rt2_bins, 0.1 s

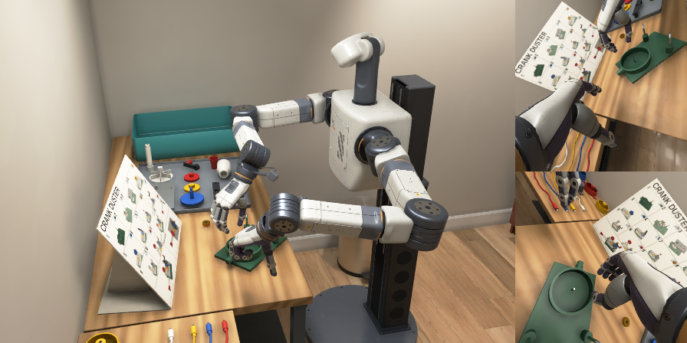R 518 188 99, 0 0 -100, 87 48 0, 37, tips 15 22 124, 21 74 125, 4 74 125, -12 75 122, -28 77 109. L 497 423 132, 0 0 -100, -64 77 0, 96, tips 15 12 123, 23 -106 124, 6 -106 125, -10 -40 66, -22 -39 60. Base. Camera 677 1453 926, -16 -88 -45, -98 20 -2

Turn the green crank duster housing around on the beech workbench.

0 123 120 130 128 129 113 151 128 128 128 128 128 128 128 128 128 128 128 128 128 128 128 128 128 128 128 128 128 0 128 128 128 128 128 128 128 128 128 128 128 128 128 128 128 128 128 128
